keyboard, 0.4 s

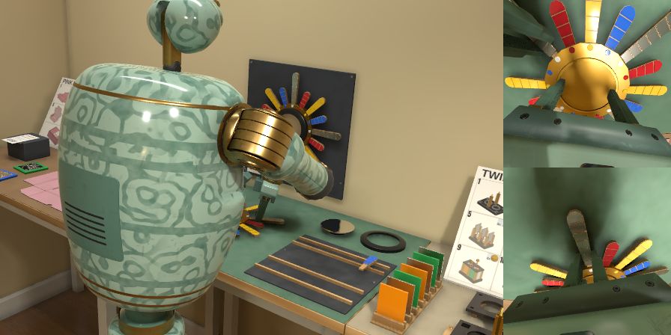R 52 648 1503, -26 97 2, -7 0 -100, 17. L -51 639 1510, 0 100 2, -85 1 -52, 80. Base. Camera 667, 1 31 95, 100 -5 0

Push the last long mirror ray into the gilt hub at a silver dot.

R> a5 i1 z15 L> z8
